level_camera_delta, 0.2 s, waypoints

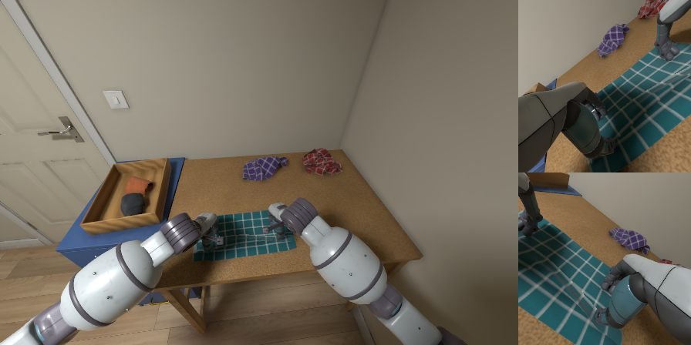R 70 686 438, 1 100 -3, -22 3 97, 44, tips 21 27 153, 30 91 155, 6 92 154. L -183 686 392, 0 100 -2, -1 -2 -100, 51, tips 22 -23 153, 30 -97 154, 5 -93 154. Base. Head -6 41. Camera 1507, 0 66 75, 100 0 0

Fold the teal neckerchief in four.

R500501497500500500509t500497500i500505500m500505500 L500501498500500500508t500503500i500495500m500497500 B500500500
